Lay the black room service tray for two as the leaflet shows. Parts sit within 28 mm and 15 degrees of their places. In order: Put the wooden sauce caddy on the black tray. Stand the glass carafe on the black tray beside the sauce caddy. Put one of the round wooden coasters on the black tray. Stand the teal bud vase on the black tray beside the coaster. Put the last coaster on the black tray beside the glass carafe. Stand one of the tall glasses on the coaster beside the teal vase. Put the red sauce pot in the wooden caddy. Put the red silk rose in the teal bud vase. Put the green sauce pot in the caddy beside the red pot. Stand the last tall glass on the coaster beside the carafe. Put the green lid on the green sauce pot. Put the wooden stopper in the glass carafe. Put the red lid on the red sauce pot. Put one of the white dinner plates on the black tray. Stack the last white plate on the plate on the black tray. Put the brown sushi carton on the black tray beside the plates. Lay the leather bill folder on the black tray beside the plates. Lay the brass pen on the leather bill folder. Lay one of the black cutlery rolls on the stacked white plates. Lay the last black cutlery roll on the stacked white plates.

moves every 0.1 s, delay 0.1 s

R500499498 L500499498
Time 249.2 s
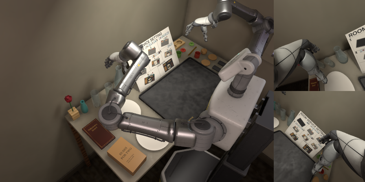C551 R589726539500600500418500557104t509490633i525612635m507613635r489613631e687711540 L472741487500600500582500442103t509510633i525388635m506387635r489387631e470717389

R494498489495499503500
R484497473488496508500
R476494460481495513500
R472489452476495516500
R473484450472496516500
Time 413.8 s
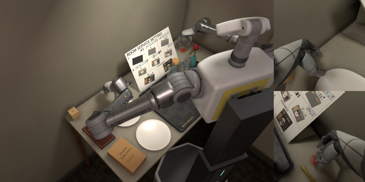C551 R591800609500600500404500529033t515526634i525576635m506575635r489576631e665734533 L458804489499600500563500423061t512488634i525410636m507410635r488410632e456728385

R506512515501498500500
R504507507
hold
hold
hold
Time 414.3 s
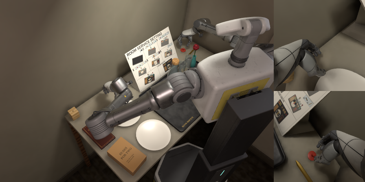C551 R592803614500600500404499527033t515526634i525576635m506575635r489576631e659733535 L458804489499600500563500423061t512488634i525410636m507410635r488410632e456728385

hold
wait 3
R501499498
hold
R501499498
hold
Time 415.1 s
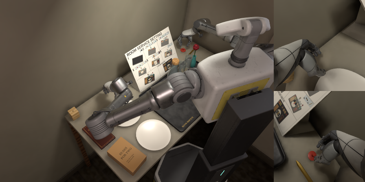C551 R592804613500600500404500527033t515526634i525576635m506575635r489576631e659733535 L458804489499600500563500423061t512488634i525410636m507410635r488410632e456728385

hold
R501507499t501504500i500499500m500498500r500498500
R501515499t501507500i500495500m500495500r500495500
R501518499r500495500
R501516499500500500500t501505500i500495500m500495500r500495500
R501513499t501504500i500495500m500495500r500495500
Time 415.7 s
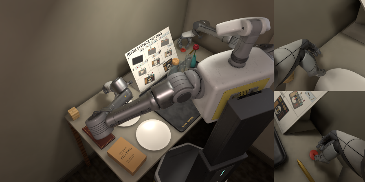C551 R592810613500600500404499527022t516532634i525571635m506571635r489572631e654735534 L458804489499600500563500423061t512488634i525410636m507410635r488410632e456728385

R501510498t501504500i500495500m500495500r500495500
Rt501504500i500495500m500495500r500495500
Rt501504500i500495500m500495500r500495500
Rt500499500i500495500m500495500r500495500
Rt500499500i500495500m500495500r500494500
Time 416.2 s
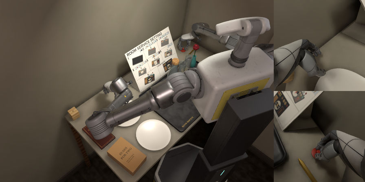C551 R592813613500600500404500527010t516537635i525564636m506563635r489564632e652735534 L458804489499600500563500423061t512488634i525410636m507410635r488410632e456728385

Ri500494500m500495500r500494500
Ri500494500m500495500r500494500
Rt500503499i500498499m501500500r500495500
Rt501509497i499498498m500500499
Rt502514496i499497498m500500499
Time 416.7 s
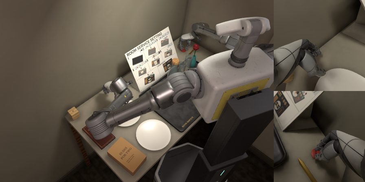C551 R592813613500600500404500527008t516535635i525559636m506559635r489555632e652735534 L458804489499600500563500423061t512488634i525410636m507410635r488410632e456728385

Rt501514496i499494498m500498499
R501498499t501512497m500497499
R501489499t501511497i498492497m500496498
R499477497t501510497
R494466486
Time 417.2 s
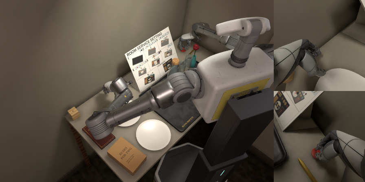C551 R592811614500600500404500527006t516538634i525560636m506560635r489554632e656735534 L458804489499600500563500423061t512488634i525410636m507410635r488410632e456728385

R488461474
R485456468e532495499
R484454467t501510497
R483455468499500500500t501510497
R483457467t501510497
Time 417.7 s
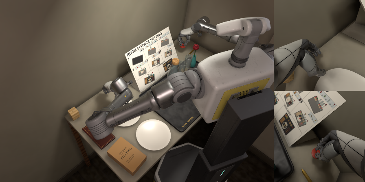C551 R585790600500600501404500528006t516538634i525560636m506559635r489554632e672733533 L458804489499600500563500423061t512488634i525410636m507410635r488410632e456728385

R481460464t501510497
R479464460t500510497
R477471456t500510497
R476476454t500510497
R475479453t500510497
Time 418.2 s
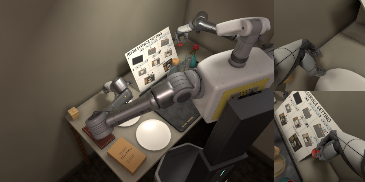C551 R574772580500600501404500528006t516538634i525560636m506559635r489554632e675732533 L458804489499600500563500423061t512488634i525410636m507410635r488410632e456728385

R475479453t500510497
R475480453t500510497
R475480453t500510497
R476480453t500510497
R475481452t500510497
